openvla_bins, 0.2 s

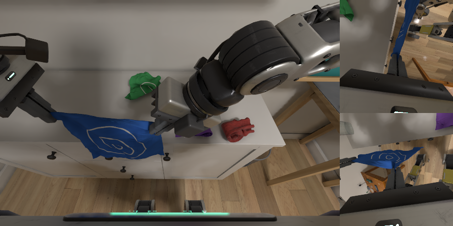R -28 34 298, -59 44 68, 81 28 52, 2. L -261 6 305, 9 58 81, 2 81 -58, 2. Base. Head 0 54. Camera 1285, 0 -58 -81

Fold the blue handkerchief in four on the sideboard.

128 138 142 128 128 128 0 128 138 142 128 128 128 1 128 128 128 128 128
